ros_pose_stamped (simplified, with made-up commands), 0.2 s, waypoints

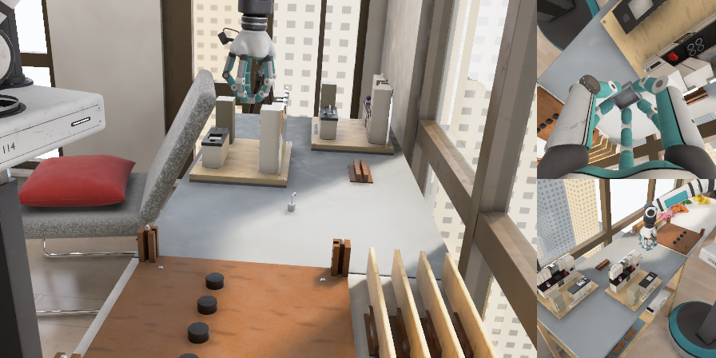R 390 460 227, -2 -3 -100, 96 28 -3, 35, tips 0 -26 146, 27 -9 146, 15 20 146, -15 21 145, -29 -9 147. Base. Camera 885 -702 518, -33 87 -37, 93 37 4
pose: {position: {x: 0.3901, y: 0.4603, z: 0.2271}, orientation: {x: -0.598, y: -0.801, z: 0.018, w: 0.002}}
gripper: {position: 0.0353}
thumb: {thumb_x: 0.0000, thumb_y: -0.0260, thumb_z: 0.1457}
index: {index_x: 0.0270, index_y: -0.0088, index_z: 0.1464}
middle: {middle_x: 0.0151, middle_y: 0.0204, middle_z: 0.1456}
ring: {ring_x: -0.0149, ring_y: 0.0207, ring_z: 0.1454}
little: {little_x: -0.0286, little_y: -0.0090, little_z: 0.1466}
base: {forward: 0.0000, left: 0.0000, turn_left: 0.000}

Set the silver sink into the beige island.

pose: {position: {x: 0.3899, y: 0.4643, z: 0.2252}, orientation: {x: -0.598, y: -0.801, z: 0.020, w: 0.000}}
gripper: {position: 0.0206}
thumb: {thumb_x: 0.0000, thumb_y: -0.0225, thumb_z: 0.1442}
index: {index_x: 0.0180, index_y: -0.0067, index_z: 0.1425}
middle: {middle_x: 0.0139, middle_y: 0.0158, middle_z: 0.1439}
ring: {ring_x: -0.0124, ring_y: 0.0174, ring_z: 0.1436}
little: {little_x: -0.0196, little_y: -0.0069, little_z: 0.1435}
base: {forward: 0.0001, left: 0.0011, turn_left: 0.000}
